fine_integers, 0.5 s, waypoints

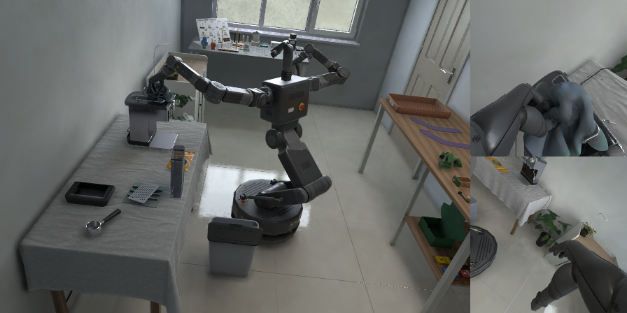R 303 -391 1044, 0 0 -100, 58 82 0, 96, tips 15 -12 123, 21 106 124, 4 106 125, -13 107 122, -28 104 102. L 433 671 1062, 0 1 -100, -70 -71 -1, 4, tips 14 -30 125, 22 -49 125, 3 -49 126, -12 -47 121, -27 -88 110. Base. Camera -1279 1688 1887, 60 -60 -53, -66 -74 10
30324,-39091,104427,9486,29916,-11,9600,1500,-1205,12306,2111,10568,12423,396,10635,12531,-1253,10671,12162,-2814,10437,10222,43282,67098,106211,-28973,11862,25,394,1426,-3043,12481,2158,-4933,12537,325,-4940,12643,-1222,-4695,12126,-2742,-8796,10960,0,0,0

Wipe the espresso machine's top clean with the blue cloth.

30327,-39062,104434,9486,29911,-13,9600,1492,-1200,12307,2112,10562,12425,393,10631,12533,-1256,10666,12164,-2816,10434,10224,41658,65376,105790,-29084,11878,68,25,2143,-7787,9894,1746,-2315,11062,569,-3373,11750,-1222,-4781,12115,-2773,-8742,11009,-7,12,2
